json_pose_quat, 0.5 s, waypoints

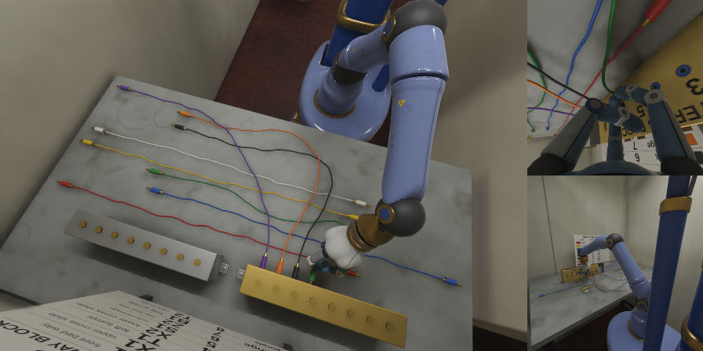R 657 36 59, 39 -28 -88, 92 12 37, 15, tips 0 29 103, 8 4 142, -8 4 142. Base. Camera 706 -96 676, -34 -9 -94, -30 95 2
{"arm": {"position": [0.657, 0.036, 0.059], "rotation": [0.245, 0.663, 0.706, 0.035], "gripper": 0.015, "thumb": [0.000, 0.029, 0.103], "index": [0.008, 0.004, 0.142], "middle": [-0.008, 0.004, 0.142]}, "base": [0.000, 0.000, 0.000]}

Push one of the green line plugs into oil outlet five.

{"arm": {"gripper": 0.016, "thumb": [0.000, 0.028, 0.102], "index": [-0.009, -0.004, 0.130], "middle": [0.007, -0.004, 0.134]}}
